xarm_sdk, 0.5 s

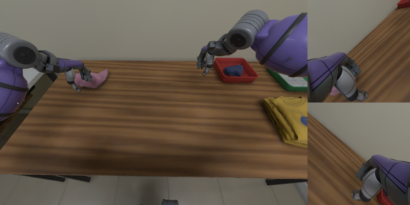R 611 -216 182, 0 0 -100, 99 11 0, 35, tips 15 22 124, 21 72 125, 4 72 125, -13 73 122. L 539 293 164, 0 1 -100, -97 26 1, 50, tips 15 -15 124, 21 -79 125, 4 -79 126, -13 -79 122. Base. Head 0 52. Camera 169 0 506, 62 0 -79, 0 -100 0
right.set_servo_cartesian([611.1, -216.2, 182.4, -179.9, 0.1, 96.6])
right.set_gripper_position(312)
right.move_thumb(14.6, 21.9, 124.2)
right.move_index(21.0, 72.2, 125.2)
right.move_middle(3.9, 72.2, 125.2)
right.move_ring(-12.5, 72.8, 121.8)
left.set_servo_cartesian([539.3, 293.2, 163.6, 179.7, 0.2, -104.8])
left.set_gripper_position(440)
left.move_thumb(14.8, -14.6, 124.4)
left.move_index(21.2, -79.2, 125.4)
left.move_middle(4.2, -79.4, 125.5)
left.move_ring(-12.7, -79.4, 121.7)
base.move(0.0, 0.0, 0.0)
head.move(0.0, 51.7)

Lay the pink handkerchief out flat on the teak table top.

right.set_servo_cartesian([610.6, -216.1, 182.7, -179.9, 0.1, 96.6])
right.set_gripper_position(315)
right.move_thumb(14.7, 21.7, 124.2)
right.move_middle(3.9, 71.9, 125.1)
right.move_ring(-12.5, 72.3, 121.7)
left.set_servo_cartesian([538.9, 293.4, 163.8, 179.7, 0.2, -104.8])
left.set_gripper_position(442)
left.move_thumb(14.9, -14.3, 124.4)
left.move_index(21.2, -79.5, 125.4)
left.move_middle(4.3, -79.8, 125.5)
left.move_ring(-12.6, -80.0, 121.7)
base.move(0.0, 63.5, 0.0)
head.move(-0.1, 51.7)
